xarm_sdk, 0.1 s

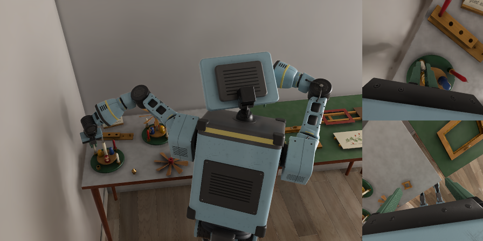R 449 0 316, 0 0 -100, 0 -100 0, 110. L 115 814 93, 20 19 -96, 64 -77 -2, 11. Base. Camera -1053 -118 1462, 72 25 -65, 31 -95 -3
right.set_servo_cartesian([448.7, 0.3, 315.9, -180.0, 0.0, 0.0])
right.set_gripper_position(850)
left.set_servo_cartesian([114.9, 814.1, 92.7, -179.0, -15.8, 39.7])
left.set_gripper_position(88)
base.move(0.0, 0.0, 0.0)

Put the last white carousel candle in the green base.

left.set_servo_cartesian([114.8, 813.9, 81.6, -179.0, -15.8, 39.7])
left.set_gripper_position(65)
